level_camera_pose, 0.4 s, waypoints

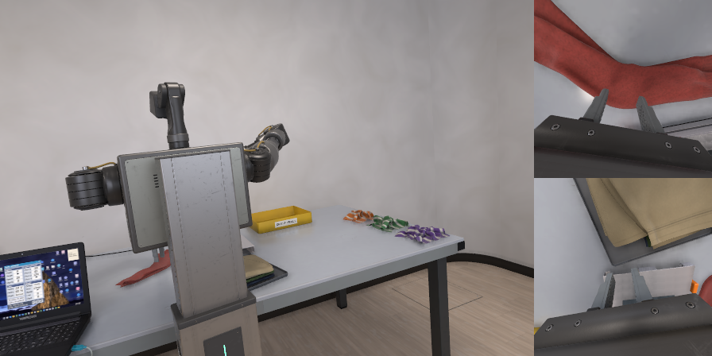R -168 354 1403, -1 100 0, -89 -1 -45, 30. L -577 497 1446, 0 100 0, 13 0 99, 50. Base. Camera 545, -1 12 99, 99 11 0
R458588601499600500411499455030 L356624612500600500513500599050 B500500500

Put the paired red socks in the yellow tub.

L355632612500600500513499599050
